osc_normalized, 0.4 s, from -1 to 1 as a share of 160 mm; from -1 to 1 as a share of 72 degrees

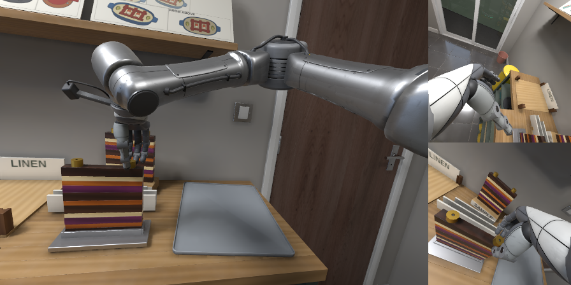R 673 -123 214, 0 0 -100, 76 -64 0, 31, tips 15 27 134, 25 74 135, 7 75 136, -11 75 131. L 575 231 370, 64 -49 -59, -36 -87 34, 104, tips 9 10 133, 25 -112 135, 7 -113 135, -11 -113 131. Base. Camera 195 89 386, 66 -72 -21, -72 -69 9

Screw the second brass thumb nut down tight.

[-0.002, -0.013, -0.001, 0.000, 0.002, 0.267, 0.41, 0.000, 0.000, 0.000, 0.000, 0.000, 0.000, 0.000, 0.000, 0.000, 0.000, 0.000, 0.000, -0.003, -0.010, 0.003, 0.000, 0.000, 0.000, -1.00, 0.000, 0.000, 0.000, 0.000, 0.000, 0.000, 0.000, 0.000, 0.000, 0.000, 0.000, 0.000, 0.000, 0.000, 0.000]
